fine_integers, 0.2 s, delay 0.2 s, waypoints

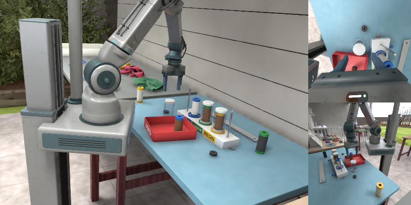R 342 380 176, -1 0 -100, 89 46 -1, 71. Base. Camera 240 -913 557, 1 94 -34, 100 1 7
34223,38017,17604,-16254,-26801,67,7126,0,0,0

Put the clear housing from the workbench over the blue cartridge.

33906,38059,16381,-16262,-26826,108,7126,0,1,-9
